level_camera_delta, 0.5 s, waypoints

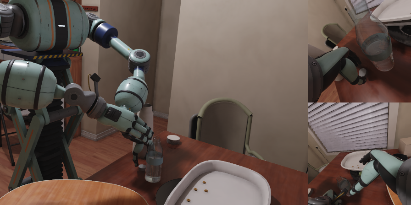R -31 320 777, 38 67 64, 86 0 -50, 94, tips 15 -8 124, 21 100 126, 4 102 125, -12 102 122. L 2 537 963, -1 100 -1, -82 -1 -58, 45, tips 15 -18 124, 21 -78 125, 4 -78 125, -12 -78 122. Camera 1306, 2 28 96, 100 -9 0

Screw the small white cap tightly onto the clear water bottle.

R500500500500500500499t500499499i500502499m500500500r500500500 L500519501500500500499t500501500i500501500m500501500r500501500
